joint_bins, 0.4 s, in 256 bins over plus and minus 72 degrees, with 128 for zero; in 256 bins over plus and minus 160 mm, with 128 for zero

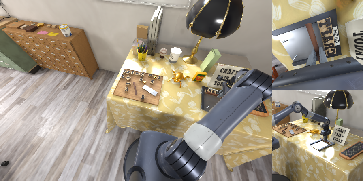R joints 33 69 45 0 66 -117, 582 -345 66, 0 0 -100, 99 -11 0, 14. Torso joints 498. Base. Camera 10 171 751, 54 15 -83, 26 -96 0

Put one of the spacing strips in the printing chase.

128 130 127 128 127 128 21 128 128 128 128
